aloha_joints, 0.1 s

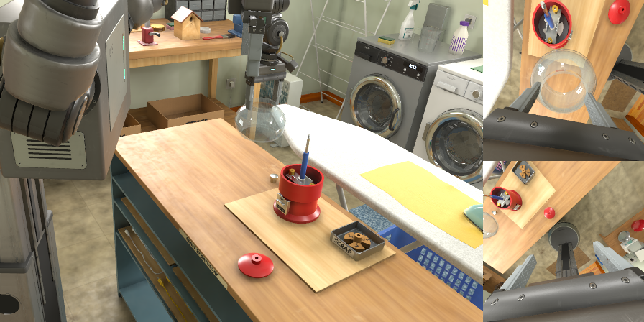R joints 160 9 -123 113 -41 56 -161, 379 -77 579, 0 0 -100, 0 -100 0, 110. L joints 117 48 -121 113 -73 12 93, 479 352 321, 0 0 -100, -87 -50 0, 84. Torso joints 868. Base. Camera 283 -896 828, 11 87 -49, 99 -7 8
[2.041, 0.830, -2.113, 1.975, -1.280, 0.218, 1.617, 0.76, 2.799, 0.159, -2.152, 1.979, -0.708, 0.979, -2.808, 1.00, 0.868, 0.000, 0.000, 0.000]

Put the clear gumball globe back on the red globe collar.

[2.123, 0.745, -2.139, 1.887, -1.283, 0.325, 1.600, 0.71, 2.797, 0.159, -2.151, 1.981, -0.707, 0.976, -2.806, 1.00, 0.869, 0.000, 0.000, 0.000]
